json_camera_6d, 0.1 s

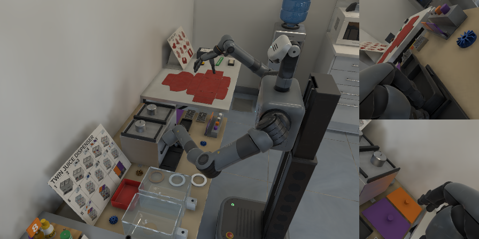R 158 -306 1671, -9 80 59, -99 -11 0, 96, tips 17 -13 122, 29 106 123, 6 107 125, -18 107 121. L -16 148 1629, -10 61 79, -36 71 -60, 0, tips 17 -40 123, 24 -54 125, 6 -53 124, -14 -42 57. Base. Camera 1115, 1 -81 -59
{"right": {"position": [0.158, -0.306, 1.671], "rotation": [-0.065, 0.588, -0.807, -0.993, -0.114, -0.003], "gripper": 0.096, "thumb": [0.017, -0.013, 0.122], "index": [0.029, 0.106, 0.123], "middle": [0.006, 0.107, 0.125], "ring": [-0.018, 0.107, 0.121]}, "left": {"position": [-0.016, 0.148, 1.629], "rotation": [0.926, 0.346, -0.151, -0.365, 0.715, -0.597], "gripper": 0.000, "thumb": [0.017, -0.040, 0.123], "index": [0.024, -0.054, 0.125], "middle": [0.006, -0.053, 0.124], "ring": [-0.014, -0.042, 0.057]}, "base": [0.000, 0.000, 0.000]}

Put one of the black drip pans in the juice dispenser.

{"right": {"position": [0.158, -0.306, 1.671], "rotation": [-0.067, 0.587, -0.807, -0.993, -0.114, -0.001], "gripper": 0.096, "thumb": [0.017, -0.013, 0.122], "index": [0.029, 0.106, 0.124], "middle": [0.006, 0.107, 0.125], "ring": [-0.018, 0.107, 0.121]}, "left": {"position": [-0.014, 0.150, 1.632], "rotation": [0.926, 0.343, -0.154, -0.364, 0.715, -0.597], "gripper": 0.000, "thumb": [0.021, -0.058, 0.116], "index": [0.023, -0.042, 0.120], "middle": [0.006, -0.045, 0.120], "ring": [-0.013, -0.041, 0.057]}, "base": [0.000, 0.000, 0.000]}
